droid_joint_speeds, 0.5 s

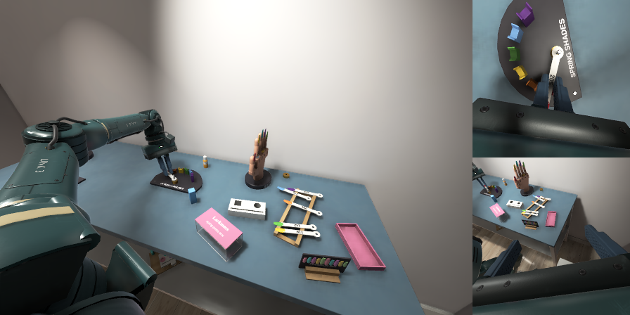R joints 100 105 -45 130 -46 75 -11, 285 -283 355, 60 57 -56, 74 -66 12, 110. L joints 103 74 -117 53 -65 90 -124, 411 597 37, -5 -27 -96, -98 19 0, 10. Torso joints 268. Base. Head 35 31. Camera 103 52 440, 70 49 -51, 57 -82 0

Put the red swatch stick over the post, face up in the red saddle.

[0.00, 0.00, 0.00, 0.00, 0.00, 0.00, 0.00, 0.00, -0.02, 0.00, 0.00, 0.00, 0.01, -0.01, -0.01, 0.77, 0.000, 0.000, 0.000, 0.000, 0.00, 0.00]
